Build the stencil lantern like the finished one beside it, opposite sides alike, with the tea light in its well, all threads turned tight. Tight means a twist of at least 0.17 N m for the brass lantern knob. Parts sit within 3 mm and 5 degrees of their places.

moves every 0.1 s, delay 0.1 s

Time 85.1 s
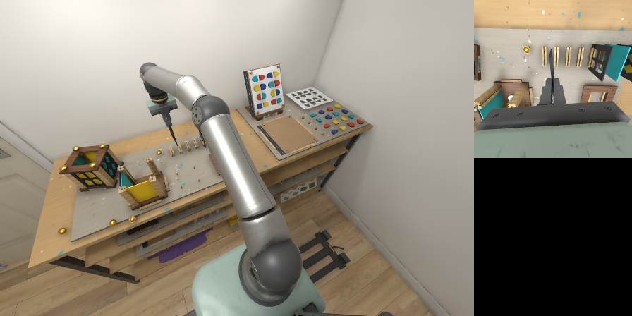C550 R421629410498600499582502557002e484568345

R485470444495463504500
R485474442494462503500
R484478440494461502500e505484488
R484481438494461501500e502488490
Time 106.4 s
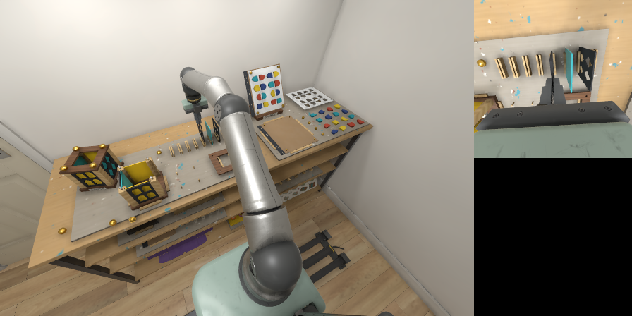C550 R451638430500600500589500545002e497571351

R475471470502481497500
R468474459502472497500e496468478
R463477454503468496500e496469476
R462481453504467496500e494472475
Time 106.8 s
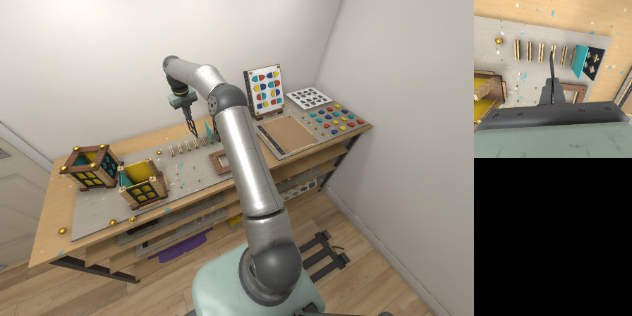C550 R442627418503600503574496567002e495561345

R461483452504466497500
R460484452504465498500
R460484453505466499500
R460484453505466500500
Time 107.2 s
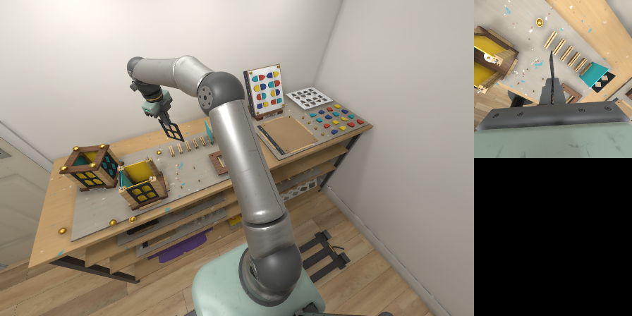C550 R422618394503599513524486596002e492547331

R459485452505466500500
R459487452505467500500
R461491455504472501500e494494488
R466496460503478502500
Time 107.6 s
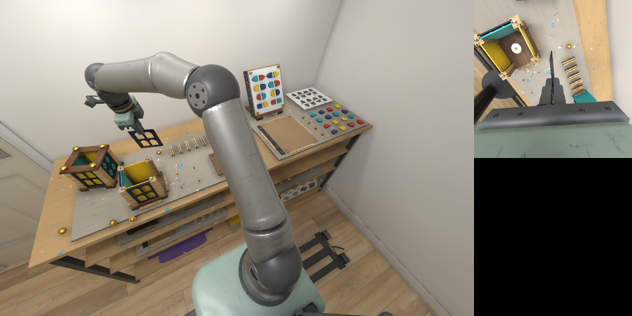C550 R407613376496598520480479596002e490543325

R475506470502487501500
R484513479501494500500
R492514491
R498511498499499501500
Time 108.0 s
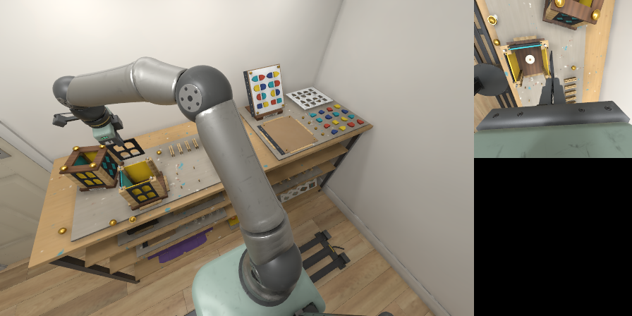C550 R395614362490597522459476588002e486542322

R500506500
R501501500500500500500
R500500500
hold
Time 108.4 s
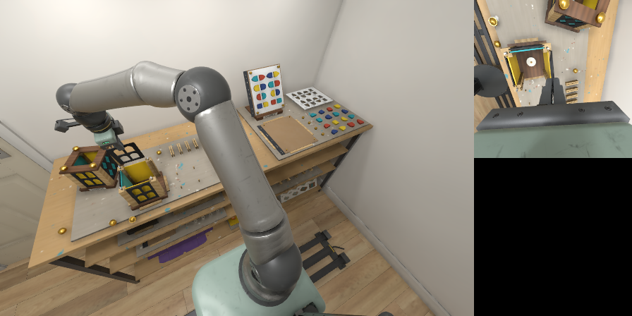C550 R395617361489597522458476588002e486543322

R500501500
R500505500
R500510500
R500509500
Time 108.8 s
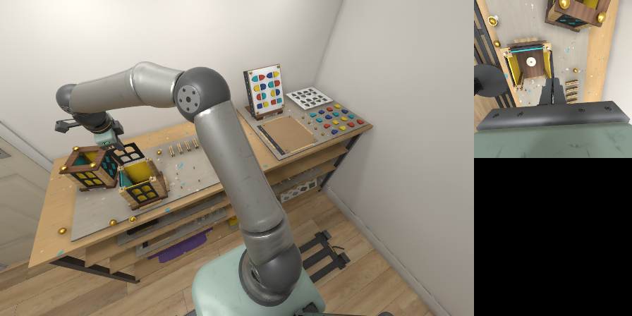C550 R395619361490597522458476588002e485543323

R500504500
R501502499
R501502497
R501503497498500499500
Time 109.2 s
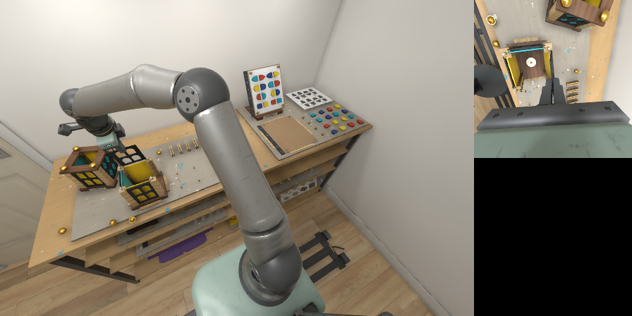C550 R395620361489597522458476588002e485543322

R501502499496500498500
R498501505493500497500
R496500509490500495500
R494500512488500494500
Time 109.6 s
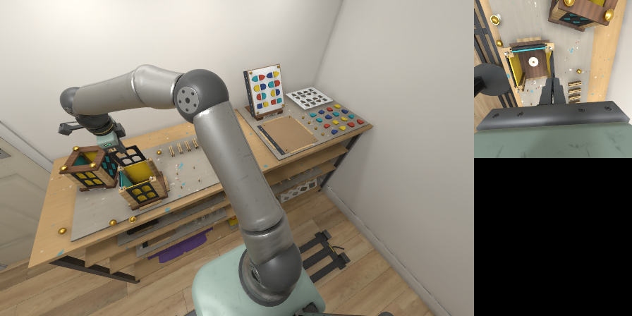C550 R394621362493599515457484589002e482548327

R494500512489501495500
R496500508493500497500
hold
hold
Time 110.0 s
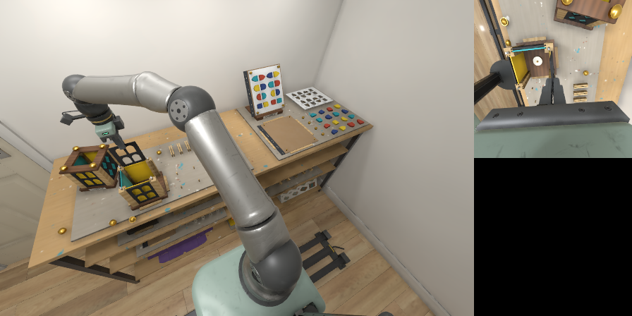C550 R392621366499600501457499590002e476557331

hold
R500509501
R500520502499500499500
R499533502
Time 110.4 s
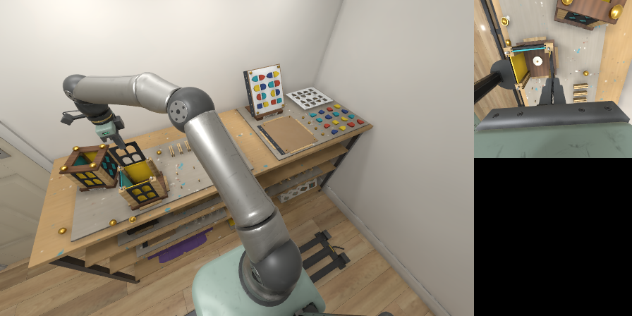C550 R392623366500600501457499590002e476558332

R499540501
R500540500e500512510
R501535500
R500524500
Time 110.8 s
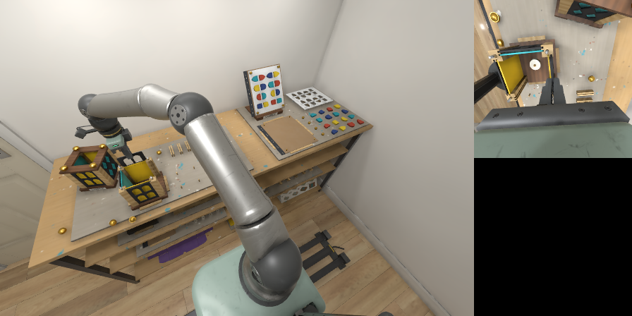C550 R392640366500600500457500590002e475563336

R500513499
R500505500
hold
hold
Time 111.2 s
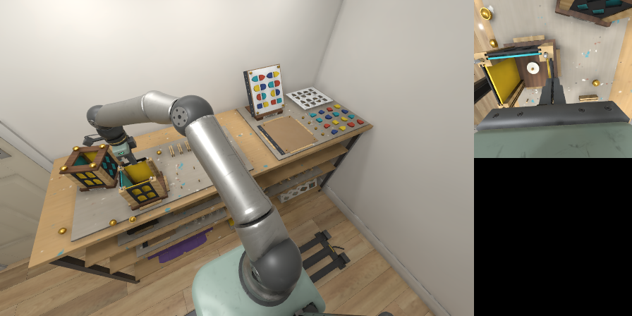C550 R392645366500600501457500590002e475564336

hold
R500500500500500500512
hold
hold
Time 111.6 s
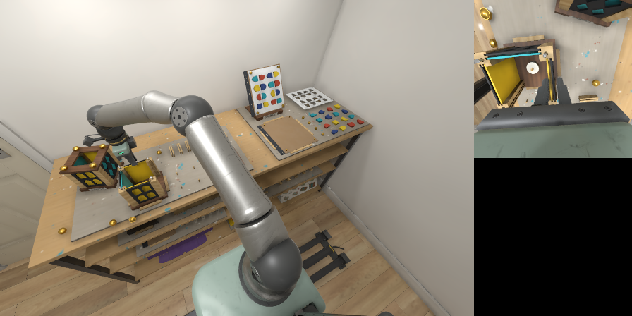C550 R392645366500600501457500590014e475564336

hold
hold
hold
R500493500
R502485502500501500500
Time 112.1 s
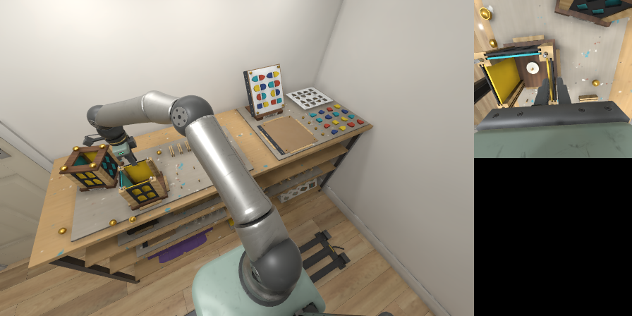C550 R392645366500600500457500590014e475564336

R511480511500505500500
R522481522500511500508
R534486534500520500500
R543491542499527500500
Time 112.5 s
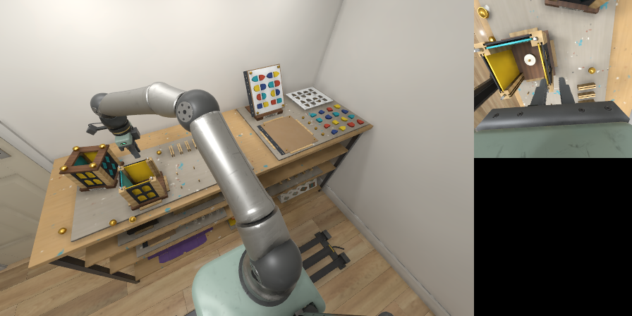C550 R401636376500600501473499596022e481559337

R546496546499532500500
R547498547500534500500
R547500546500534500500e522501511
R547501546500534500500e520504512
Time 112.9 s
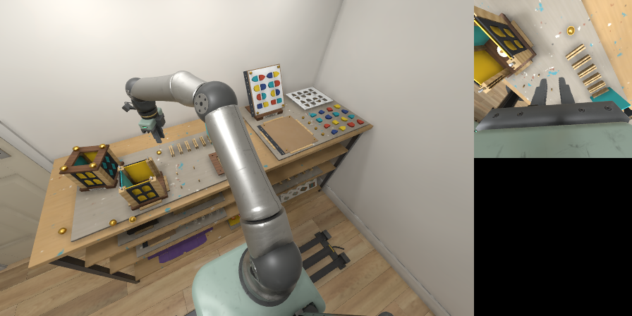C550 R419635393500600500517500599022e489557340

R547502547500534500500e517507512
R546501546500534500500e514510513
R547503547500534499500e512514514
R546504546500532499500e511518515
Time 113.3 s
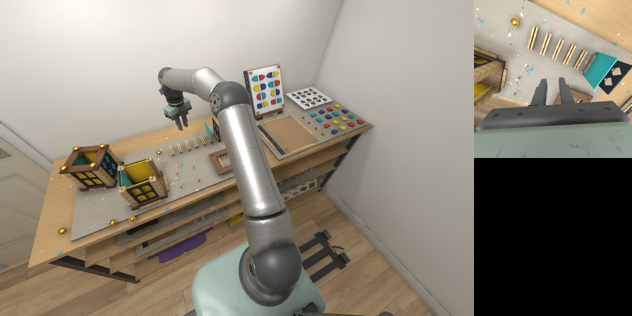C550 R440635414500600499564501577022e497560345

R542508542500527500500
R538511538501522500500
R528515528501513500500
R518518518500506500500
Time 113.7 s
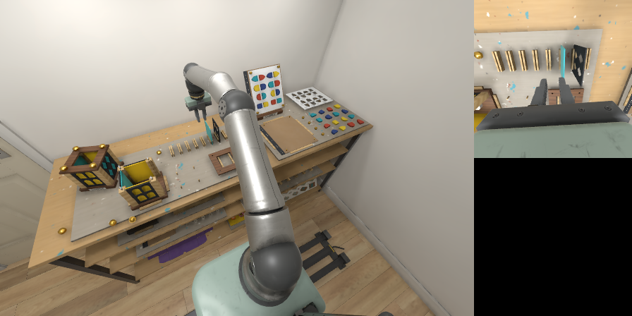C550 R458640432500600500588500547022e501570352

R509517509
R502513503
hold
hold
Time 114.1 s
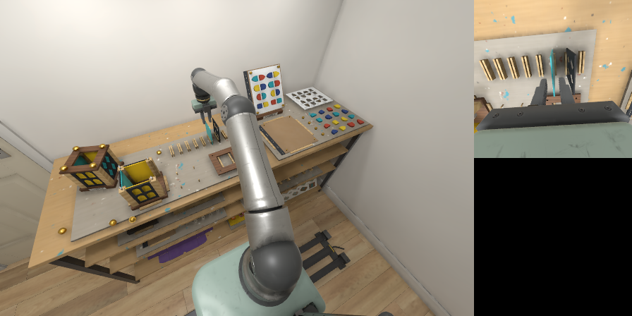C550 R461646435500600500590500544022e502575355

hold
R500509499
R500517499
R500517500
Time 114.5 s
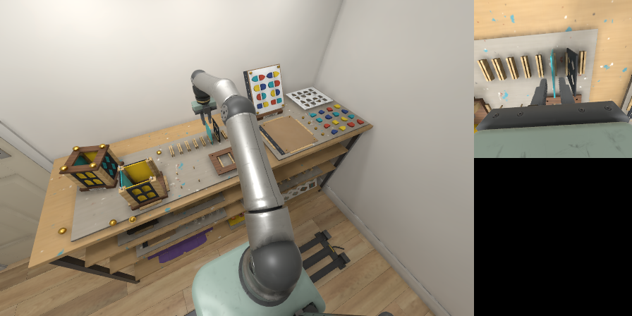C550 R461650435500600500590500544022e502576356

R500510500
R500505500501500500500
hold
hold
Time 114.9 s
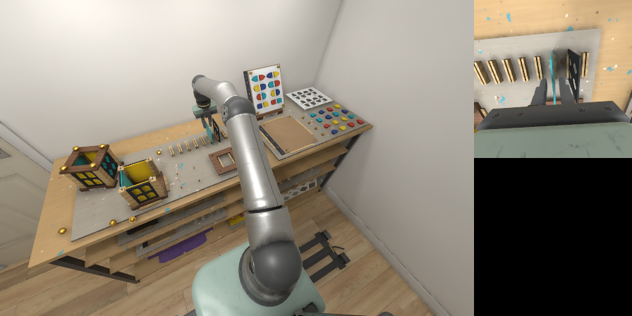C550 R461653435500600500590500544022e502576356

R500500500500500500478
hold
hold
hold
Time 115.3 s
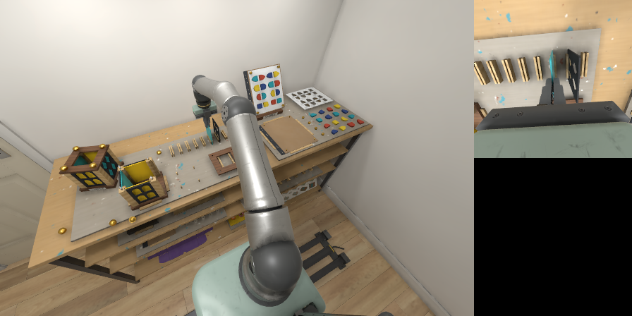C550 R461653435500600501590500544002e502576356

R499500500
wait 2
R499493500
R499485500
R500472500
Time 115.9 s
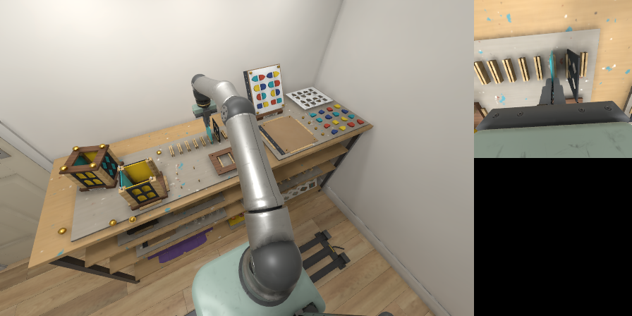C550 R461650435500600501590499544002e502576355

R499462499
R495461493
R490465486500500499500
R482471473500500497500
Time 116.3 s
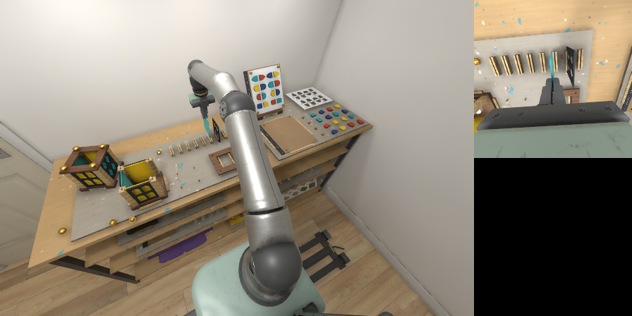C550 R459634432500600501590500544002e501569352

R474475461501501497500
R468479454502501497500e494464473
R467481452502500496500
R467484451502500495500
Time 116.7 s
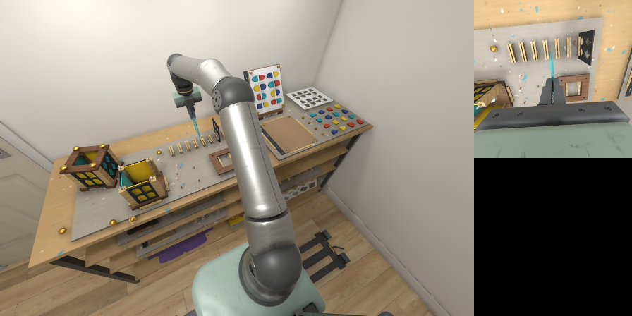C550 R448625416505600503590494543002e499557343

R466485451502500495500
R467486451502500495500
R467486452502500495500
R467485451502500495500
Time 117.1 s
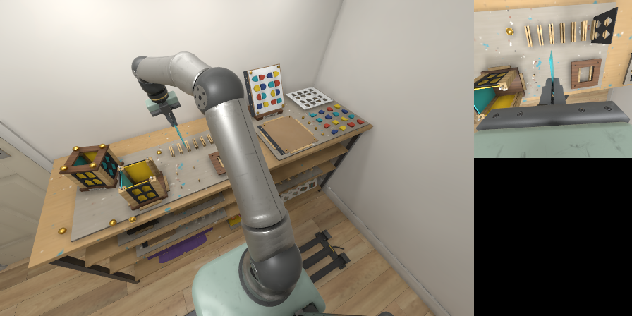C550 R431617391513599507589485543002e490545328

R466486451502500495500
R466488451502500496500
R466490451501500496500e483498484
R469493455501500497500
